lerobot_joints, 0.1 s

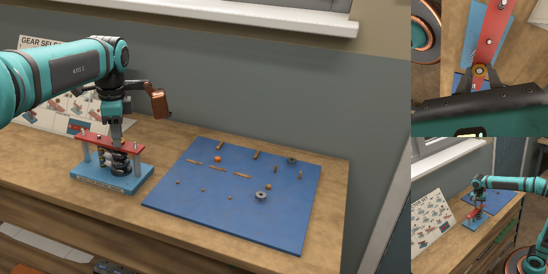R joints 5 -9 110 -1 79 73, 558 -43 127, -1 -1 -100, 97 23 -1, 32. Base. Camera -205 -327 619, 85 6 -52, 9 -100 3
{"j1.pos": 4.6, "j2.pos": -8.9, "j3.pos": 110.1, "j4.pos": -0.8, "j5.pos": 79.0, "j6.pos": 72.6, "grip.pos": 29, "forward.pos": 0.0, "left.pos": 0.0, "turn_left.pos": 0.0}

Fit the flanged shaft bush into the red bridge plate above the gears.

{"j1.pos": 4.6, "j2.pos": -9.1, "j3.pos": 110.4, "j4.pos": -0.5, "j5.pos": 78.5, "j6.pos": 72.5, "grip.pos": 38, "forward.pos": 0.1, "left.pos": 0.0, "turn_left.pos": 0.0}
